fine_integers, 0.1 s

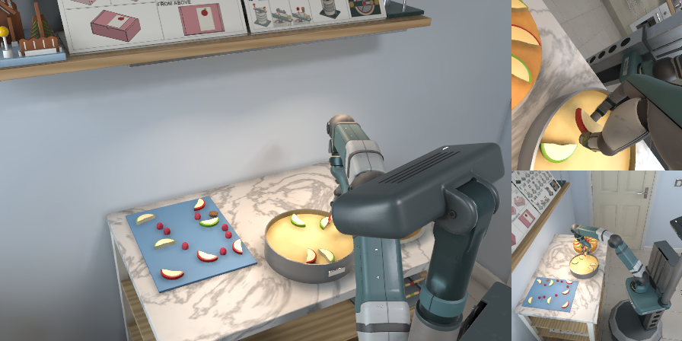R 423 -357 104, 26 15 -95, -91 36 -20, 10, tips 15 28 124, 15 64 125, 6 44 68. Base. Camera -200 635 894, 59 -63 -50, -72 -69 1
42291,-35733,10377,-16232,23213,-390,1042,1540,2828,12430,1538,6388,12530,646,4352,6835,0,0,0

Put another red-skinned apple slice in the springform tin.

41854,-36066,10152,-15750,23902,-204,0,1504,3190,12361,1530,6003,12511,633,4344,6901,16,0,-4
